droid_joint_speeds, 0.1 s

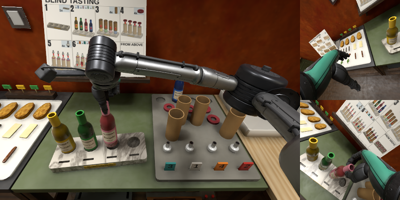R joints 86 33 -75 112 50 -95 77, 498 -38 229, -1 2 -100, 100 -7 -1, 17, tips 15 30 124, 23 62 125, 6 62 125, -10 44 56, -22 42 51. L joints 79 99 -66 126 78 -62 32, 431 369 241, 0 0 -100, -100 0 0, 96, tips 15 12 123, 21 -106 124, 4 -106 125, -13 -107 122, -28 -104 102. Torso joints 270. Base. Head -22 33. Camera 126 -33 536, 72 -31 -62, -37 -93 4

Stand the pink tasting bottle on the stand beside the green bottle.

[-0.02, 0.01, -0.01, 0.00, -0.03, 0.00, 0.03, 0.98, 0.000, 0.000, 0.000, 0.000, 0.000, 0.000, 0.000, 0.000, 0.000, 0.000, 0.000, 0.000, 0.000, 0.000, 0.000, 0.00, 0.00, 0.00, 0.00, 0.00, 0.00, 0.00, 0.00, 0.000, 0.000, 0.000, 0.000, 0.000, 0.000, 0.000, 0.000, 0.000, 0.000, 0.000, 0.000, 0.000, 0.000, 0.000, 0.000, 0.000, 0.000, 0.00, 0.00, 0.00]
